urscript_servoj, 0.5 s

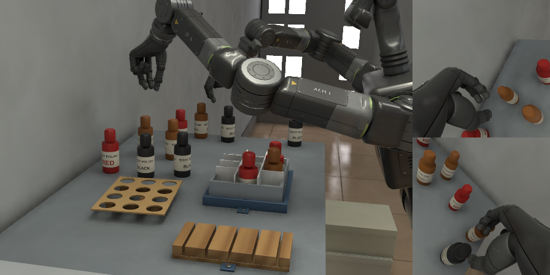R joints 137 54 -101 109 -94 70 -135, 557 -213 934, 0 0 -100, 98 21 0, 45, tips 15 17 125, 24 77 125, 6 77 125, -10 40 66, -21 39 59. L joints 117 10 -61 48 74 -84 4, 703 41 1009, 0 0 -100, -83 55 0, 18, tips 15 -30 125, 26 -64 127, 7 -63 126, -10 -40 66, -22 -39 60. Torso joints 120. Base. Camera 282 1369 1243, 19 -95 -26, -98 -21 2
servoj([2.3826, 0.9508, -1.7659, 1.8992, -1.6381, 1.2303, -2.3588]) # right
rq_move(137) # right
set_thumb([0.015, 0.017, 0.125]) # right
set_index([0.024, 0.077, 0.125]) # right
set_middle([0.006, 0.077, 0.125]) # right
set_ring([-0.010, 0.040, 0.066]) # right
set_little([-0.021, 0.039, 0.059]) # right
servoj([2.0440, 0.1666, -1.0624, 0.8422, 1.2976, -1.4625, 0.0720]) # left
rq_move(207) # left
set_thumb([0.015, -0.030, 0.125]) # left
set_index([0.026, -0.064, 0.127]) # left
set_middle([0.007, -0.063, 0.126]) # left
set_ring([-0.010, -0.040, 0.066]) # left
set_little([-0.022, -0.039, 0.060]) # left
set_torso([0.120])
set_base([0.000, 0.000, 0.0000])

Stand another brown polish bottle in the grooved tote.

servoj([2.3346, 0.8127, -1.7886, 1.6374, -1.7084, 1.2505, -2.2832]) # right
rq_move(136) # right
set_thumb([0.014, 0.017, 0.125]) # right
set_middle([0.006, 0.076, 0.125]) # right
servoj([1.8574, 0.4915, -0.9899, 1.1326, 1.4183, -1.4658, -0.1540]) # left
rq_move(138) # left
set_thumb([0.015, -0.017, 0.124]) # left
set_index([0.024, -0.076, 0.125]) # left
set_middle([0.007, -0.076, 0.125]) # left
set_little([-0.021, -0.039, 0.060]) # left
set_torso([0.119])
set_base([0.000, 0.000, 0.0001])
